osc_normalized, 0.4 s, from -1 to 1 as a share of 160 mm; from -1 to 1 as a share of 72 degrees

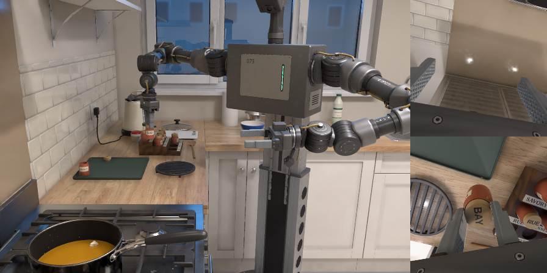R 224 -543 1093, 2 -1 -100, -37 -93 0, 33. L 532 154 1209, 60 -80 -3, 80 60 0, 109. Base. Camera 1453 674 1496, -78 -57 -26, -59 81 1

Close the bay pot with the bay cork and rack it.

[-0.602, 0.004, -0.056, -0.003, 0.004, 0.624, 0.64, 0.000, 0.000, 0.000, 0.000, 0.000, 0.000, -0.99, 0.000, 0.000, 0.000]
